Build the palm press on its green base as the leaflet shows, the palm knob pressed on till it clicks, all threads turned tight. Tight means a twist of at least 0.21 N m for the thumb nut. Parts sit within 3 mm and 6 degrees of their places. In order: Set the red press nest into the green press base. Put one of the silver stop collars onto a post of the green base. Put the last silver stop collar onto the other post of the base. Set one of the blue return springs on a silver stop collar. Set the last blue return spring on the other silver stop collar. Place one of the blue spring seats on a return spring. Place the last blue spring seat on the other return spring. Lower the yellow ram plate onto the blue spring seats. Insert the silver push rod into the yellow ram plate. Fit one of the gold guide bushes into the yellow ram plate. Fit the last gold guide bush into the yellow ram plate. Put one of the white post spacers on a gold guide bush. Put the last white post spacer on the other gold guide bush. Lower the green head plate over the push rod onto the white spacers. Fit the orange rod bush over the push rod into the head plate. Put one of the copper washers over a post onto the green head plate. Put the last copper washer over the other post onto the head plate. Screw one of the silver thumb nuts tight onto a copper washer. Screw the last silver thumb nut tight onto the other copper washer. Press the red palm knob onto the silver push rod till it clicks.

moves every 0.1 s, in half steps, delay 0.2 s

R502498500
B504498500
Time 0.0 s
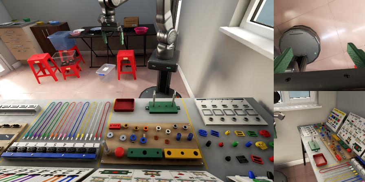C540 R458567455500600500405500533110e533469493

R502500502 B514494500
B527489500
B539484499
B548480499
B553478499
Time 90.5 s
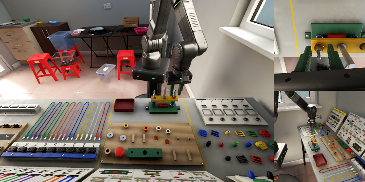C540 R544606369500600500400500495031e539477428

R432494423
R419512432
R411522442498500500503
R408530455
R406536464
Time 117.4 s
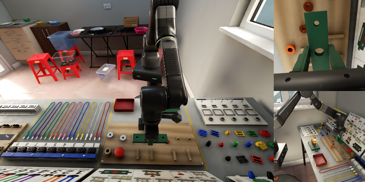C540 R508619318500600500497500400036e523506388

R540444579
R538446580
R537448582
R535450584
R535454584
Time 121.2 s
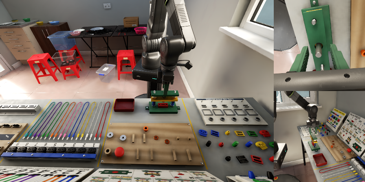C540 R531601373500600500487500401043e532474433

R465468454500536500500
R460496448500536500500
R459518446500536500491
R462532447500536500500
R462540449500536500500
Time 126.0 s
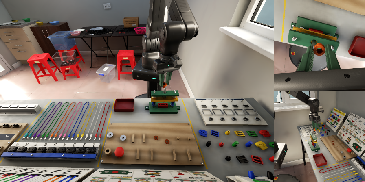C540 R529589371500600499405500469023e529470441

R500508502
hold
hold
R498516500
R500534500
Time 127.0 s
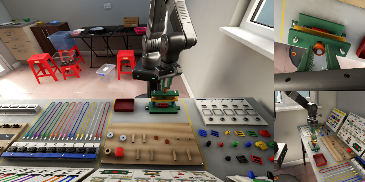C540 R531601373500600500405500469023e532473434

hold
hold
R500500500500500500510
R500500500500500500508
hold
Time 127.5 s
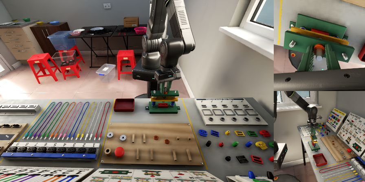C540 R531606373500600500405500469023e533474431

hold
hold
hold
hold
hold
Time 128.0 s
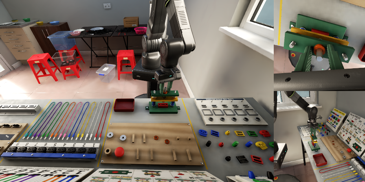C540 R531606373500600500405500469031e533475431

hold
R499464496
R498438484
R495464450
R492512418
R492542401
R493552405
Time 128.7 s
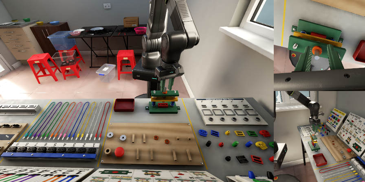C540 R531598365500600499405500469031e532474433

R492556410
R492558410
R493560411
R493562413
R492562418
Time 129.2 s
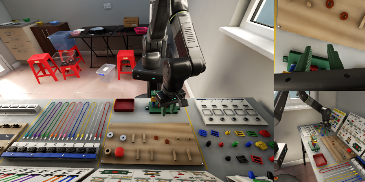C540 R529613339500600500405500469031e534488408

R494558426
R496548448
R497538470
R497520488
hold
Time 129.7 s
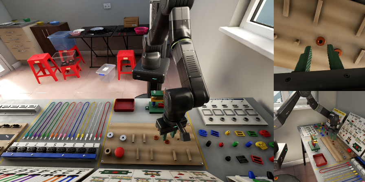C540 R528629320500600501405500469031e534506389

hold
R498498502500500500500
R500498502
hold
hold
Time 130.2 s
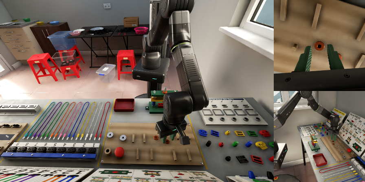C540 R527631319500600500405500469031e534509387

R498498502
hold
R497496503
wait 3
R500516502
R499530504500500500469
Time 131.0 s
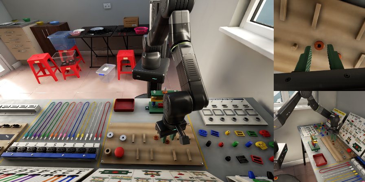C540 R527630320500600500405500469031e534508387

R499524504
hold
hold
hold
hold
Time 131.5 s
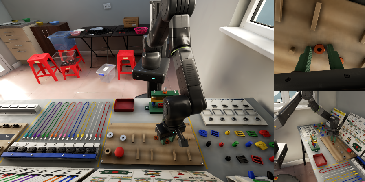C540 R527635320500600500405500469022e534511385

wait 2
R504470520
R513444540
R520432563
R524434579
R525436585
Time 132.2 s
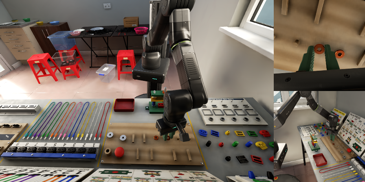C540 R529629324500600500405500469020e535505390

R527438586
R528440588
R528438588
R528440588
R528442588
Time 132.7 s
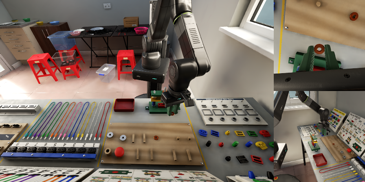C540 R536612346500600500405500469020e537487410

R526448588
R525460583
R517488558
R508512529
R502516510
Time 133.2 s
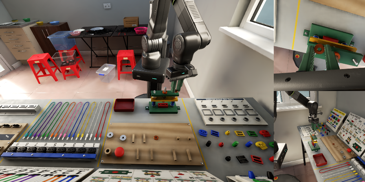C540 R543598369500600500405500469020e536474434

hold
hold
hold
R500512502
R498524502
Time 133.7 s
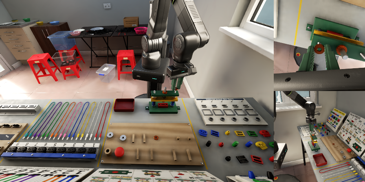C540 R545600373500600500405500469020e537473435

R498526502
R498520502
R500512502
hold
hold
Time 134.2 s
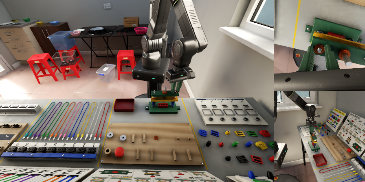C540 R545606373500600500405500469020e538475431

hold
R498498502500500500510
R498498502500500500509
hold
hold
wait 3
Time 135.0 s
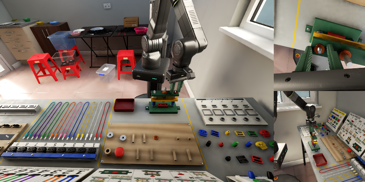C540 R545606373500600500405500469029e539475431

R498500500
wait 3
R492468490
R482444473
R465464446
R452502423
R445530412500500500500
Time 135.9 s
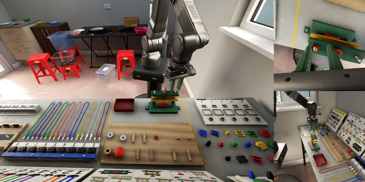C540 R542599369500600500405500469029e536474433

R446544414500500500503
R449552417
R452556421498500500500
R452560425
R453564426
